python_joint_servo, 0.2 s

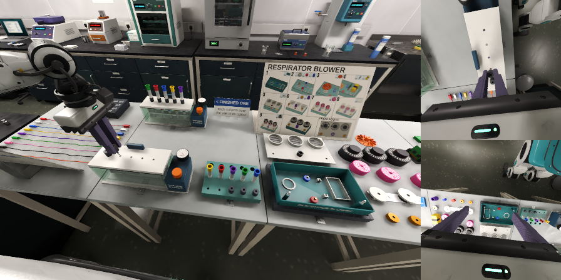R joints 165 69 -128 106 -57 115 -144, 320 -380 367, 0 0 -100, 0 100 0, 128. L joints 108 72 -102 108 -84 93 -52, 414 370 159, 0 1 -100, -100 -2 0, 17. Torso joints 395. Base. Head 9 46. Camera 150 13 515, 69 11 -71, 16 -99 0
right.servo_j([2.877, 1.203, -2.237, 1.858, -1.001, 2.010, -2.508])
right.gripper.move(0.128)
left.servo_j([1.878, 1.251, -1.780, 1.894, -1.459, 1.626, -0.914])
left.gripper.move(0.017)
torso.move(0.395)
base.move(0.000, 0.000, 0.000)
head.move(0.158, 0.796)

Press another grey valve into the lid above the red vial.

left.servo_j([1.871, 1.251, -1.781, 1.896, -1.463, 1.618, -0.912])
left.gripper.move(0.010)
base.move(0.000, 0.000, -0.001)
head.move(0.159, 0.796)
